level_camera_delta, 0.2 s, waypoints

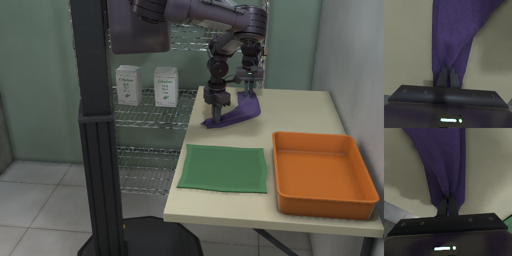R 91 734 1515, 0 100 0, 54 0 -84, 4. L 239 734 1753, 0 100 0, -100 0 2, 6. Base. Camera 1531, 0 45 89, 100 0 0

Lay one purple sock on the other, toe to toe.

R500501500500500500530 L500501501500500500525 B500500500
